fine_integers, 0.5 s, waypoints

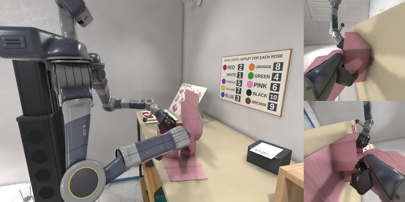R 514 -118 44, 63 24 -74, -8 97 24, 0, tips 17 36 106, 20 50 108, 6 45 63, -10 43 56, -22 42 51. L 523 119 47, 73 -33 -60, 30 94 -16, 3, tips 14 -40 122, 22 -58 124, 4 -59 125, -13 -61 120, -27 -58 109. Base. Camera 229 -733 414, 19 96 -21, 98 -20 -2
51443,-11785,4409,26,24290,3302,0,1665,3609,10630,1959,4994,10800,647,4550,6266,-992,4282,5566,-2197,4196,5100,52309,11874,4703,2597,22222,-3454,342,1361,-4002,12207,2249,-5816,12352,446,-5871,12465,-1262,-6082,12029,-2743,-5754,10864,0,0,0

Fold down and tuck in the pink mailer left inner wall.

51730,-10588,4245,544,26264,2545,0,2084,5210,9732,2252,3534,9611,647,4540,6301,-1020,4222,5584,-2161,4200,5112,49879,11737,4743,1570,22150,-3155,0,2069,-7507,10153,2041,-4210,11615,447,-4795,11964,-1239,-5814,11931,-2742,-5811,10865,-2,13,2
